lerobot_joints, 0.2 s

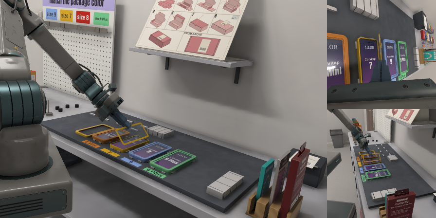R joints -99 48 -58 129 -31 22 48, 436 198 853, 62 -45 -65, 29 -63 72, 0. Torso joints 454. Base. Camera 16 -801 1223, 48 84 -26, 88 -47 9
{"j1.pos": -98.8, "j2.pos": 48.0, "j3.pos": -57.7, "j4.pos": 129.2, "j5.pos": -30.7, "j6.pos": 21.7, "j7.pos": 47.6, "grip.pos": 0, "t1.pos": 453.6, "forward.pos": 0.0, "left.pos": 0.0, "turn_left.pos": 0.0}

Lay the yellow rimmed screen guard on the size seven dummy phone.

{"j1.pos": -98.3, "j2.pos": 49.4, "j3.pos": -57.0, "j4.pos": 129.1, "j5.pos": -30.2, "j6.pos": 20.7, "j7.pos": 48.2, "grip.pos": 0, "t1.pos": 453.6, "forward.pos": 0.0, "left.pos": 0.0, "turn_left.pos": 0.0}
